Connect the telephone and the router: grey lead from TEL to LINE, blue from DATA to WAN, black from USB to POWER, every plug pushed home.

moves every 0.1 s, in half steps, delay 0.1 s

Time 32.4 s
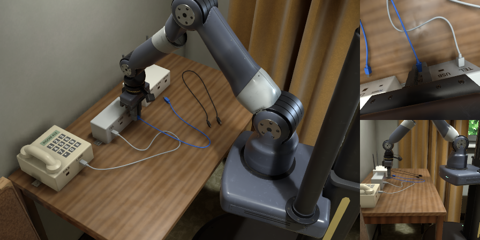C544 R464758520498600501448499415013e512633492

R493502504
R496500504
R494500506
R490498507
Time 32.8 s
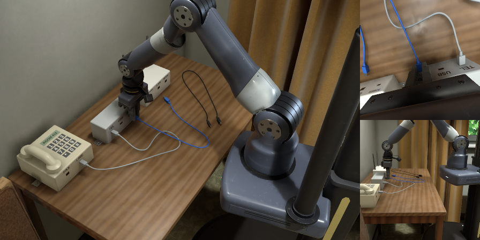C544 R463758521498600501448499415013e511634492

R490498507
hold
hold
R487500510
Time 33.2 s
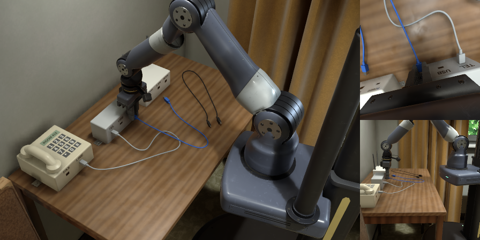C544 R462758521499600500448500415013e510635492

R480500514
R477500516
R478500515
R477500516
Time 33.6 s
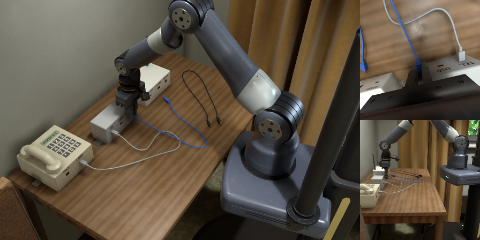C544 R461758522500600499448499415013e509636493

hold
hold
R487500510
R497500503
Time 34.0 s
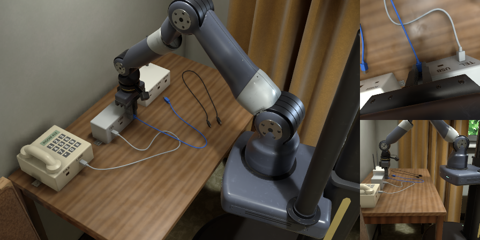C544 R461758522500600499448499415013e509637493

R501500501
R503500500
R503498500
hold
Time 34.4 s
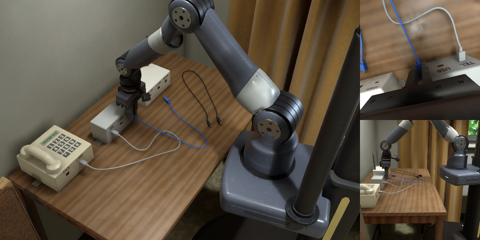C544 R461758522498600501448499415013e510635493

hold
R503498500500500500510
R503498500500500500503
R507486499
R513466493
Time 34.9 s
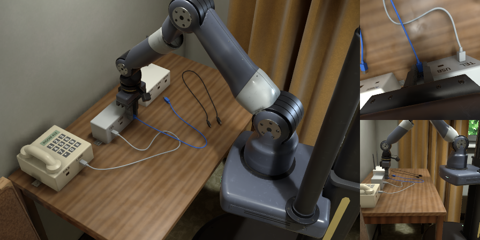C544 R461758522498600501448499415016e510635493

R534454509496506504500
R560452543484516509500
R576466568476524515500
R577486584474528519500
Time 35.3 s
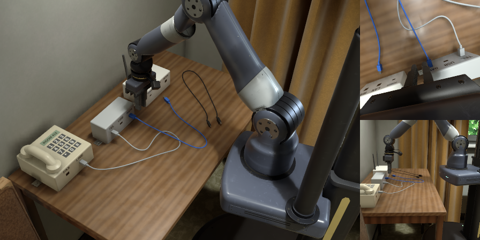C544 R471749528493600493441490420016e518628494

R573506588474530522500
R568524589475530523500
R560536578478528521500
R544544558485520517500
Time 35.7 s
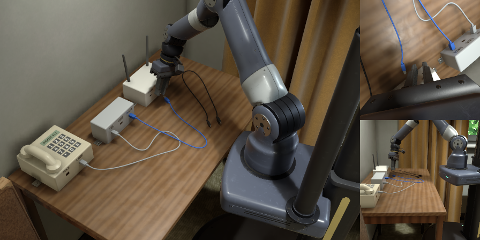C544 R488753549471593477428463441016e534634515

R527542537491514511500
R519532523496508507500
R511520512
R506510506500502500500
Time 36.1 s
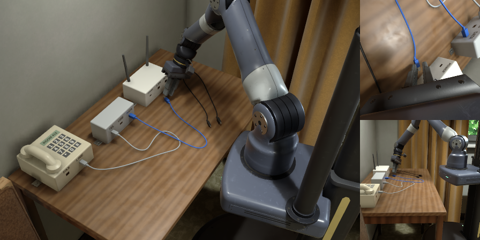C544 R492760555464590474427456448016e537641523

R503504503
hold
R501500499
hold
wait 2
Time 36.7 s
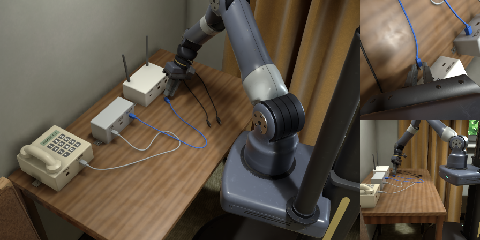C544 R493761556464590475426456449016e537642523

hold
R500498497
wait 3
R501514499
R501528499
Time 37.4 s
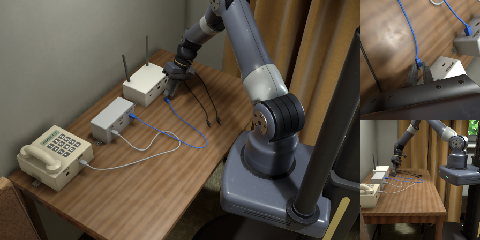C544 R493762556464590475426456449016e537642524

R501524499
R500512497
R497504494
R493502493
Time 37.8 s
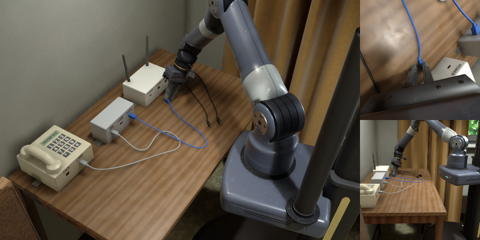C544 R493766556464590475427456448016e537644525

R490504490
R489506488501500499500
R492508491507500490500
R497510494512500483500
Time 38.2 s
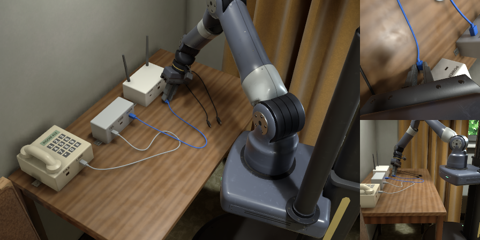C544 R491766554465590476426457448017e535644524

R500506497509500486500
hold
R501502499
hold
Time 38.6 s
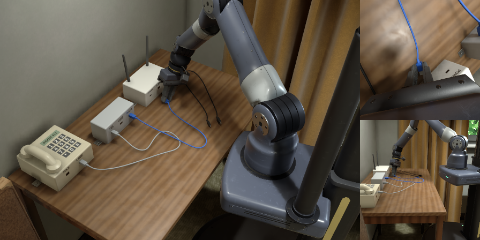C544 R490766554472594480423465446015e532643521

R501502499500500500497
R500502497506500492500
R497502494512500480500
R496502493516500476500
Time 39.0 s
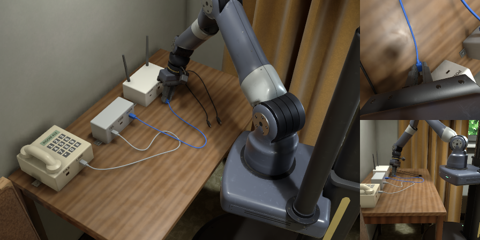C544 R490767554478596485421473445014e530642519

R496502496518500475500
R496502496518500475500
R496502496518500475500
R497502497512500483500
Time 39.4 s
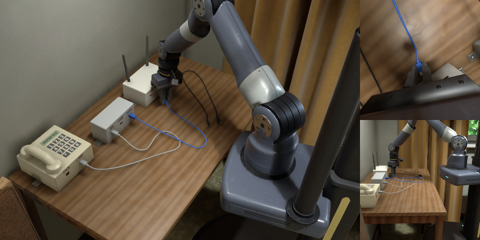C544 R489767553497600498418496443014e524641514

hold
R503502500501500499500
hold
hold
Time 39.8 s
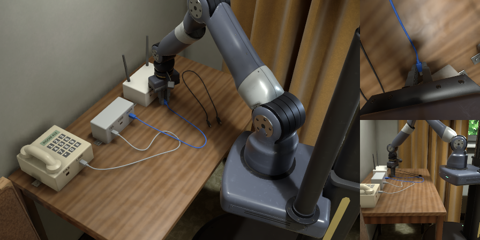C544 R489767553500600500418500443014e522641513

R510486499500498500493
R518466499500492500493
R531442504499478501493
R542430510499466501500
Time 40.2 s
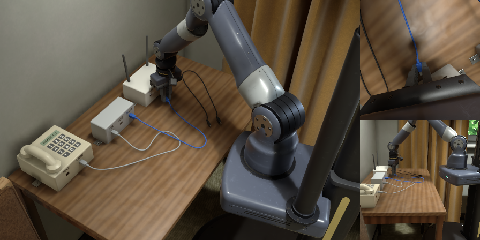C544 R491762553500600500421500439013e524638512

R550446530500462500500
R550474547500462500500
R520500550500468500500
R489516541500478500500
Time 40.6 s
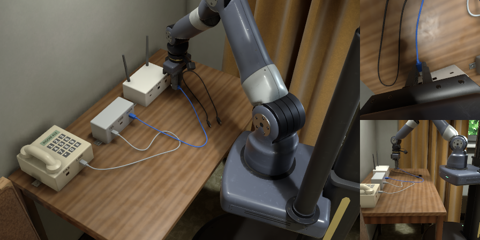C544 R501754562499600500443499418013e533633513

R478520526501488499500
R481512515
R487504507
R494502503
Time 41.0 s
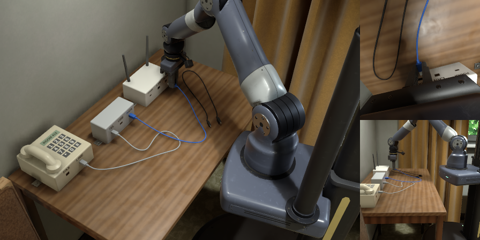C544 R497757566500600500448500415013e531637516

R497500500
hold
hold
hold
R501500513
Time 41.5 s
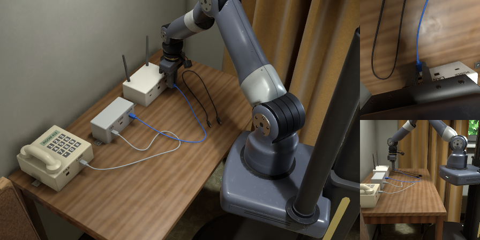C544 R496757566500600500448500415013e530638516

R501502524500498503500
R499502520
R496502510501500501500
R494504506
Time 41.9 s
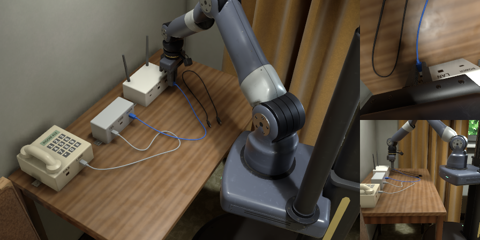C544 R496758570499600500448499415013e530640518

R493506504
R493502504
R494500503
R491500505
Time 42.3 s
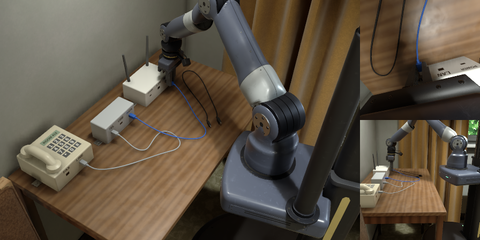C544 R494758571499600500448500415013e529641518

R489498505
hold
R494500503
hold
hold
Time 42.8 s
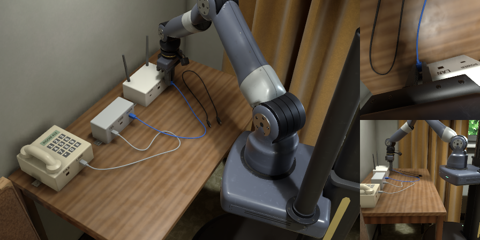C544 R494758572499600500448500415013e529642519

R486500508
R478500512
R476500515
R476500515
R476500515
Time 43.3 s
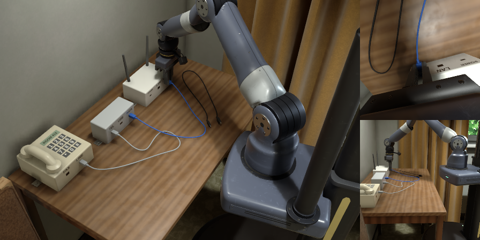C544 R492758572501600499448499415013e528644519

hold
hold
R488500508
R499500501
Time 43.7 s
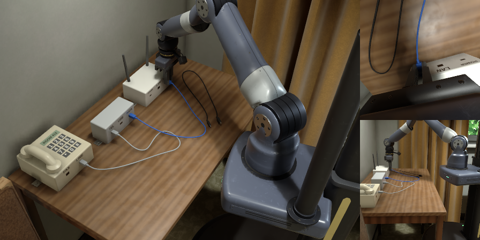C544 R492758572501600499448499415013e527644520

R501500499
R503500497
hold
hold
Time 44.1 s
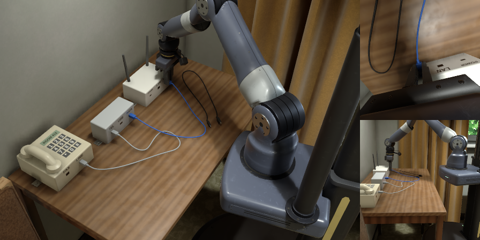C544 R492758572499600501448500415013e528643519

R503500497500500500510
R503500497500500500504
hold
hold
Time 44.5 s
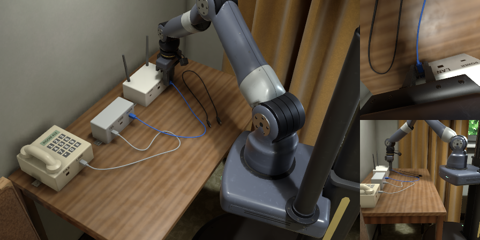C544 R493759572499600501448500415018e528642519

hold
hold
R504486496
R512468492500498500500
R523456478496482501500
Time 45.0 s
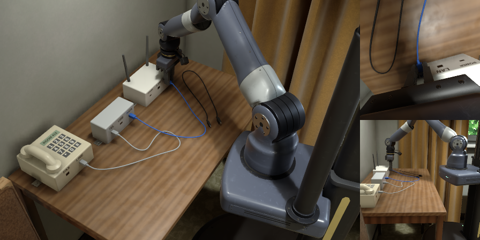C544 R493757572499600501448500415017e529642518

R539456457490454504500
R548466443487434504500
R548480440484428504500
R545490443483428502500
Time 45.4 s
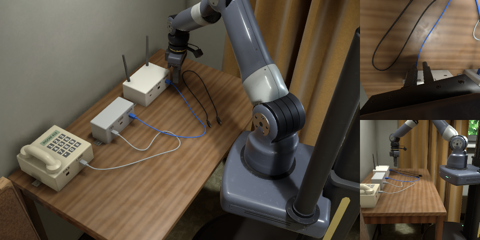C544 R503748561498600491490490401017e536631513

R544496447486428500500
R542498449486426497500
R542498452485426495500
R542498454485428493500
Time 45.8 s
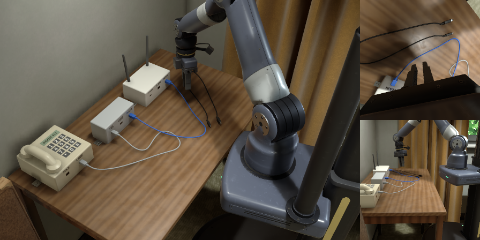C544 R512748550508598481543479412017e538628511

R544500456488428490500
R544500456490430490500
R544502456492428488500
R544506459492428486500
